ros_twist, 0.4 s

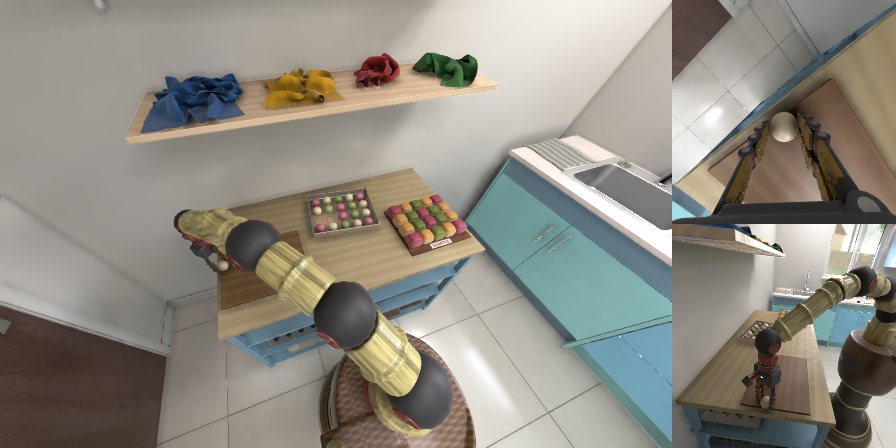R 644 496 898, -1 0 -100, 83 -56 -1, 43. Base. Camera 53 176 1741, 61 -19 -77, -29 -96 1

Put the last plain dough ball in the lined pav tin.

twist: {linear: {x: 0.009, y: -0.028, z: 0.090}, angular: {x: 0.00, y: 0.00, z: -0.03}}
gripper: {position: 0.043}
cmd_vel: {linear: {x: 0.000, y: 0.000}, angular: {z: 0.000}}
